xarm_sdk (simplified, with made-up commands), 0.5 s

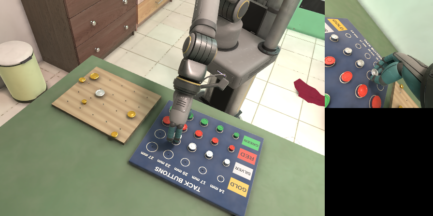R 570 253 43, 3 1 -100, 91 41 3, 18, tips 14 24 105, 20 56 105, 6 53 105. Base. Camera 863 470 553, -48 -45 -75, -74 66 7
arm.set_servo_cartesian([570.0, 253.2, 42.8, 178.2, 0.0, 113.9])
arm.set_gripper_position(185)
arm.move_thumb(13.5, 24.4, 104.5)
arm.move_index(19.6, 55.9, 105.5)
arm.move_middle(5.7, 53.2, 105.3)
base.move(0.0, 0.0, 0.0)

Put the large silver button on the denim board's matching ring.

arm.set_servo_cartesian([571.4, 252.9, 33.4, 178.1, 0.0, 114.0])
arm.set_gripper_position(28)
arm.move_thumb(13.9, 29.4, 103.5)
arm.move_index(20.0, 54.1, 104.8)
arm.move_middle(5.5, 49.9, 104.3)
base.move(-0.2, 0.1, 0.0)
